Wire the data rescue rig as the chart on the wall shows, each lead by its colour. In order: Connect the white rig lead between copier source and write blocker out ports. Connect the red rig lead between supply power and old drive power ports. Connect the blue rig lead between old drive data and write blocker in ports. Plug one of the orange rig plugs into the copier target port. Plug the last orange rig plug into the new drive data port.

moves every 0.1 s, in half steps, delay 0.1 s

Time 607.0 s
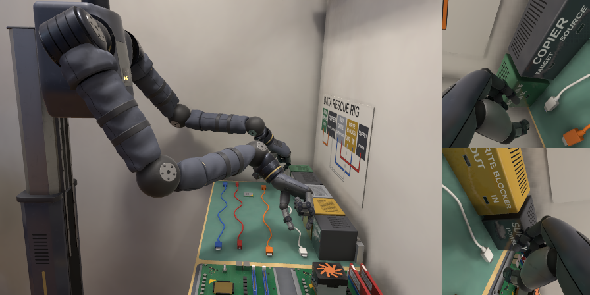C513 R557604455504582443600499505016t515525625i515568626m506544574r490540566l478539559e470563427 L563602578503586550400500506016t515475625i515432625m506456574r490460566l478461560e463551587

R500508503 L499522501513500499500
R500502500501502501500 L499510499507500499500
hold
L500498500
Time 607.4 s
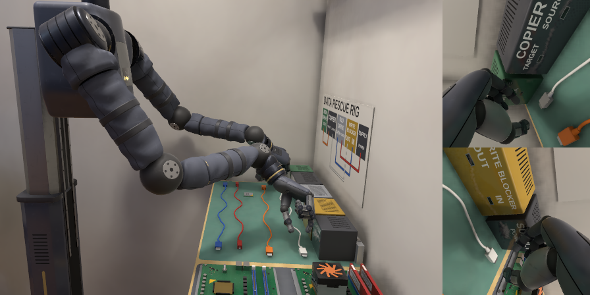C513 R557606456501582443600500502016t515525625i515568626m506544574r490540566l478539559e472562430 L563606579504582557400500507016t515475625i515432625m506456574r490460566l478461560e463553583

hold
hold
R499520493499504499500t501496500i500504500e501498496 L502518487500498500500t500504500i500495500
R497542486499508499500t501493500i500508500 L503538477t500508500i500492500
R497552486500510500500t500493500 L503550480499498501500
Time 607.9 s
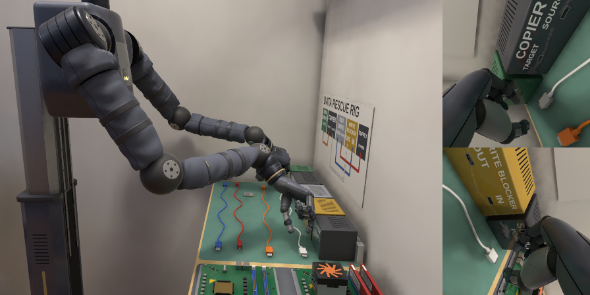C513 R557607455501582442600500501018t515524625i515569626m506544574r490540566l478539559e472562429 L563607578504582557400500506017t515476625i515431625m506456574r490460566l478461560e463553582

R500550494500508500500 L504550490i500493500e511504477
R503540500i500504500 L506544494500498500500i500494500
R504530501 L506532497i500494500
R504516499 Li500494500
